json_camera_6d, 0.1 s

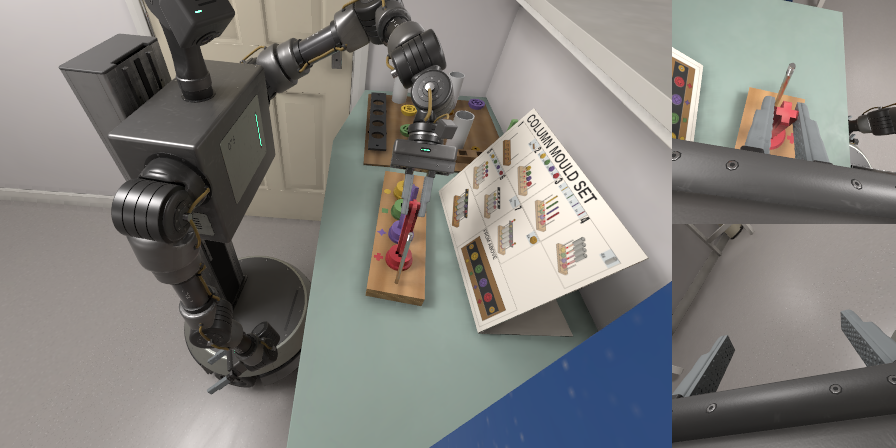R -401 488 1056, -82 57 -5, -33 -39 86, 110. L 145 -27 607, -16 99 6, -98 -16 11, 20. Base. Camera 1487, 2 -67 -74
{"right": {"position": [-0.401, 0.488, 1.056], "rotation": [-0.474, -0.721, -0.505, -0.327, -0.389, 0.862], "gripper": 0.110}, "left": {"position": [0.145, -0.027, 0.607], "rotation": [-0.116, 0.041, -0.992, -0.981, -0.164, 0.108], "gripper": 0.020}, "base": [0.000, 0.000, 0.000]}

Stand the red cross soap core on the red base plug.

{"right": {"position": [-0.401, 0.488, 1.056], "rotation": [-0.474, -0.721, -0.505, -0.327, -0.389, 0.862], "gripper": 0.110}, "left": {"position": [0.145, -0.025, 0.612], "rotation": [-0.120, 0.035, -0.992, -0.981, -0.160, 0.113], "gripper": 0.016}, "base": [0.000, 0.000, 0.000]}
